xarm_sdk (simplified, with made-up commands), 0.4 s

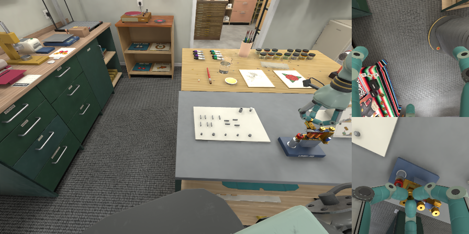R 316 -641 150, 0 0 -100, -42 -91 0, 10, tips 0 -13 132, 12 6 132, -11 7 132. L 336 442 398, 0 0 -100, 0 -100 0, 142, tips 0 82 147, 71 -41 147, -71 -41 147. Base. Head -18 45. Camera 101 -26 566, 67 -22 -71, -31 -95 0
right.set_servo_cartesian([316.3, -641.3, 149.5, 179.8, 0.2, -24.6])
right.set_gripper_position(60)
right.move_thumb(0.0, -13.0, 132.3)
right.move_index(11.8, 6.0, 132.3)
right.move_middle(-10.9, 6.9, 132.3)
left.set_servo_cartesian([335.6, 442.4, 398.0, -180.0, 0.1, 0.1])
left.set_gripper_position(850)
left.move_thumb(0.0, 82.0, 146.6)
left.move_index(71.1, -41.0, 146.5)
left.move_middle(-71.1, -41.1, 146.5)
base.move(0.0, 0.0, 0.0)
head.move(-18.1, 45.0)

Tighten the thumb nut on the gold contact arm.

right.set_servo_cartesian([316.2, -640.5, 148.1, 179.8, 0.2, -31.6])
right.set_gripper_position(0)
right.move_thumb(0.0, -10.5, 131.1)
right.move_index(7.7, 4.1, 130.2)
right.move_middle(-6.6, 2.3, 128.6)
left.set_servo_cartesian([335.6, 442.6, 397.8, -180.1, 0.0, 0.1])
base.move(0.1, 0.1, 0.0)
head.move(-18.0, 45.0)
